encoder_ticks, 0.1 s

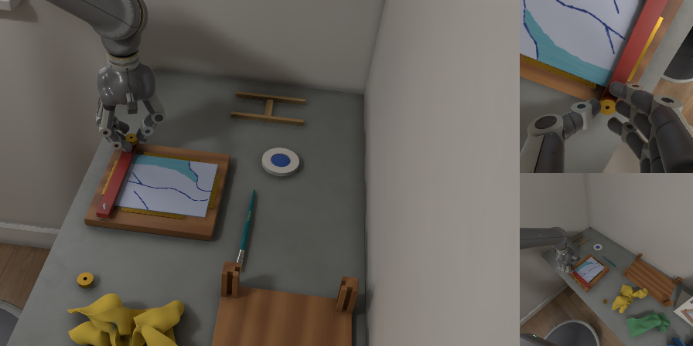R joints -59 36 -58 106 17 69 151, 560 131 64, 0 0 -100, -100 7 0, 21, tips 0 -20 175, 30 13 176, 0 24 179, -30 14 176. Torso joints 630. Base. Camera 474 -864 905, 26 67 -69, 95 -30 6
1371,2455,1383,3256,2239,2833,3770,21,0,-20,175,30,13,176,0,24,179,-30,14,176,630,0,0,2048

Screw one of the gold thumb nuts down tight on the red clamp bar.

1326,2504,1307,3259,2294,2872,3992,6,0,-12,172,30,13,176,0,11,175,-30,13,176,630,0,0,2048
